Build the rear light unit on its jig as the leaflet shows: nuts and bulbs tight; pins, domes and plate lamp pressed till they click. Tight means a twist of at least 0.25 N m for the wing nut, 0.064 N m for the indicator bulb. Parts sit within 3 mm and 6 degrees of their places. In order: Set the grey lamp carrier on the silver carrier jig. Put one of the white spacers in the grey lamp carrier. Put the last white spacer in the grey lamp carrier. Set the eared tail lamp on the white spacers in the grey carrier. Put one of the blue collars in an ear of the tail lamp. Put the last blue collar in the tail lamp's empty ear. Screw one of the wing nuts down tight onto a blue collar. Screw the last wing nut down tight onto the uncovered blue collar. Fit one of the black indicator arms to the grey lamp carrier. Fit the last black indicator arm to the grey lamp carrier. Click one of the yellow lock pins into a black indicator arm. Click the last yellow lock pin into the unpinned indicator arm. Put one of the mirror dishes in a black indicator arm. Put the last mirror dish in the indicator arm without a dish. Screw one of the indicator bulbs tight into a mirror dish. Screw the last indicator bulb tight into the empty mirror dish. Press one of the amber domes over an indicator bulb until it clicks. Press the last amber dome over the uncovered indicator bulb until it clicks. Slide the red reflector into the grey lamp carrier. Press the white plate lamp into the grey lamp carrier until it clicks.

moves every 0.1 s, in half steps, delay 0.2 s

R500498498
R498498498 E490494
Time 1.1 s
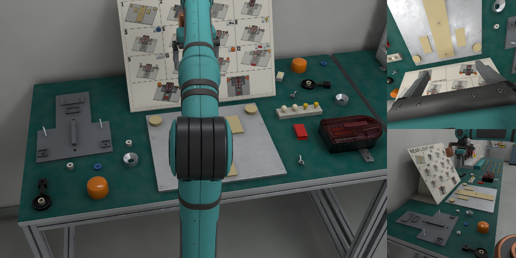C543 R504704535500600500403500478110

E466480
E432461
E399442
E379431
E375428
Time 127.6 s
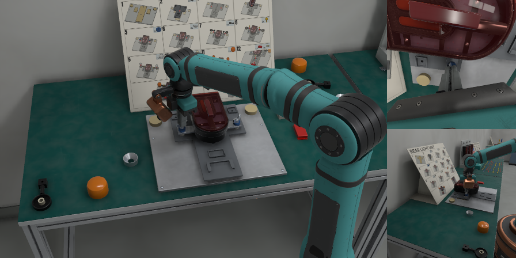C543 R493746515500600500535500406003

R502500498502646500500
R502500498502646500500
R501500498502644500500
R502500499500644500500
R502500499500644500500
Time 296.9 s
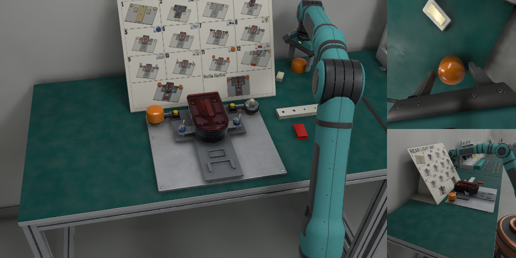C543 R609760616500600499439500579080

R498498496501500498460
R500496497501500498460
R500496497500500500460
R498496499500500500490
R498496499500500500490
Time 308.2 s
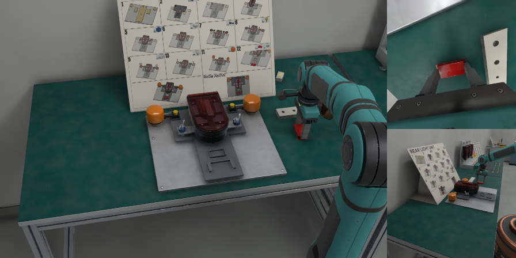C543 R594760523500600500492500600059

R496476496500498500500
R491452491500494500500
R476424478502484500500
R455412462500470500500
R430418442500452500500
R412432427500438500500
R398454417500428502500
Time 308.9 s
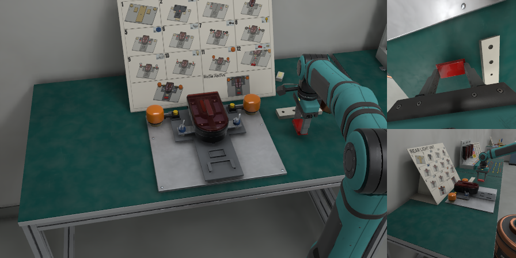C543 R591751520500600500484500599059

R390472410499422502500
R388486407499420502500
R386496405499420502500
R386500405499418502500
R386504405499418501500
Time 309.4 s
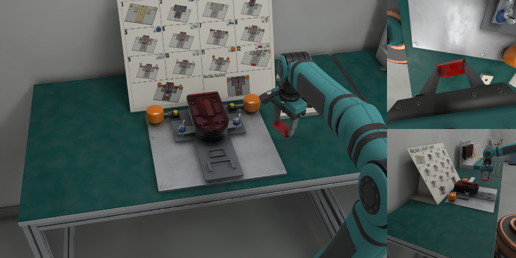C543 R572742505501600500441500581059

R385506406499418501500
R386508406500420503500
R385514406499420503500
R389516407499420503500
R396522413499426502500
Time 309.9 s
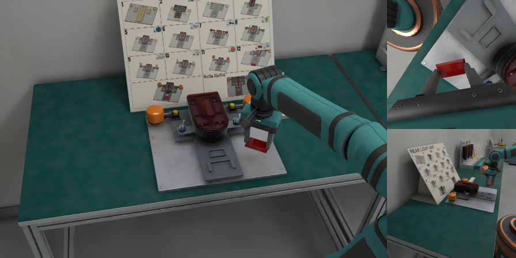C543 R549743487501600501407501538059

R407528423498434502500
R428528439498448502500
R449526457498464502500
R470518473498480502500
hold
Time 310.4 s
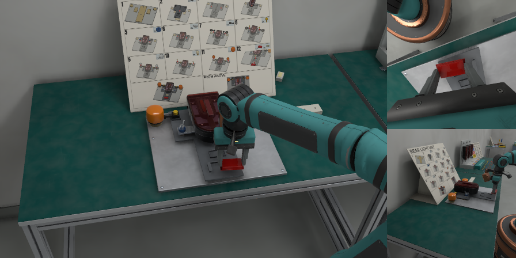C543 R530747471501600501400501490059

hold
R498500498500498500500
hold
hold
R500498498
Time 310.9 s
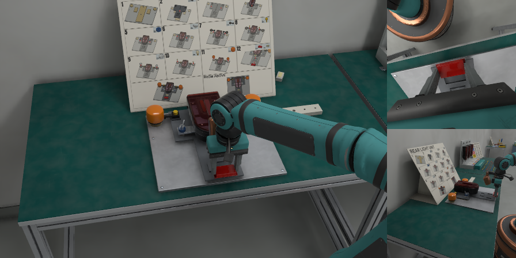C543 R526750468500600500402500482059

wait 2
R500506498
R502516498
R502524498
R502524500
R499516504
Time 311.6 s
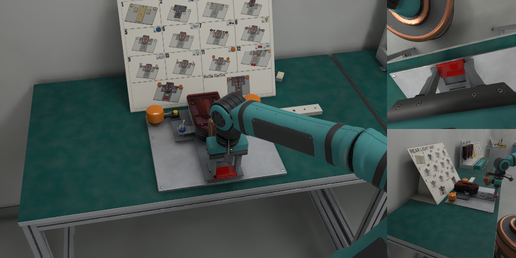C543 R526751468500600500402500481059

R498508510
R497502518
R495500524
R493500535
R492498543
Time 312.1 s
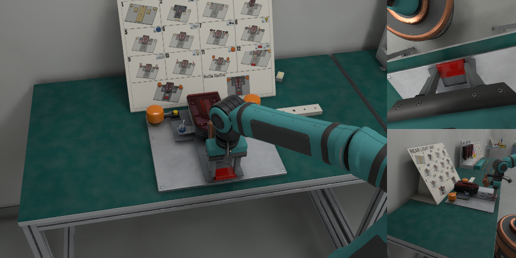C543 R526754470500600500402500481059

R492498541
R494498531
R499498518
hold
hold
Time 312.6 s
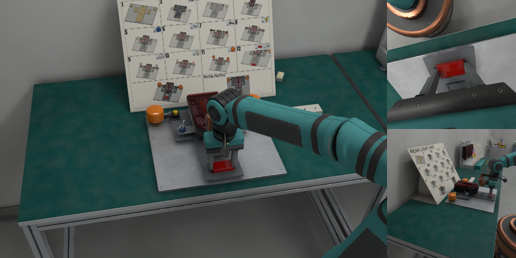C543 R524754477500600500402500481059

R500498500
hold
hold
R500498498500500500513
hold
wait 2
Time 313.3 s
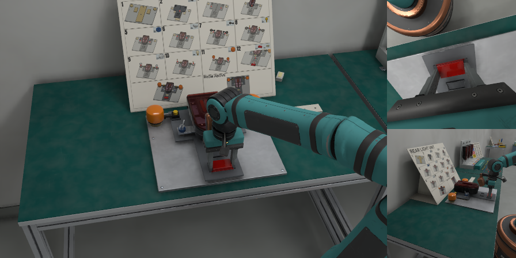C543 R524754478500600500402500481060

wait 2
R504476501
R509452506
R526428521
R547418540500504500509
R572432561500506500500
